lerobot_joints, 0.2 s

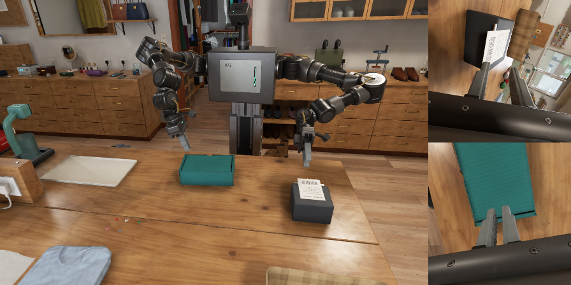R joints 113 16 -127 77 -47 38 -120, 616 -127 139, -6 30 -95, 98 18 0, 10. L joints 82 61 -104 125 -11 -66 19, 606 337 126, 91 7 -41, 41 4 91, 30. Torso joints 745. Base. Camera 1479 243 638, -85 -25 -46, -27 96 -3
{"right_j1.pos": 112.6, "right_j2.pos": 15.8, "right_j3.pos": -127.0, "right_j4.pos": 77.1, "right_j5.pos": -47.4, "right_j6.pos": 38.4, "right_j7.pos": -120.4, "right_grip.pos": 9, "left_j1.pos": 82.0, "left_j2.pos": 61.3, "left_j3.pos": -104.3, "left_j4.pos": 124.8, "left_j5.pos": -10.8, "left_j6.pos": -66.1, "left_j7.pos": 18.6, "left_grip.pos": 28, "t1.pos": 745.1, "forward.pos": 0.0, "left.pos": 0.0, "turn_left.pos": 0.0}

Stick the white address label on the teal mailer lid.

{"right_j1.pos": 112.6, "right_j2.pos": 15.8, "right_j3.pos": -127.0, "right_j4.pos": 77.1, "right_j5.pos": -47.4, "right_j6.pos": 38.3, "right_j7.pos": -120.4, "right_grip.pos": 9, "left_j1.pos": 74.7, "left_j2.pos": 60.9, "left_j3.pos": -106.8, "left_j4.pos": 123.6, "left_j5.pos": 21.0, "left_j6.pos": -65.9, "left_j7.pos": -8.8, "left_grip.pos": 28, "t1.pos": 744.7, "forward.pos": 0.0, "left.pos": 0.0, "turn_left.pos": 0.0}
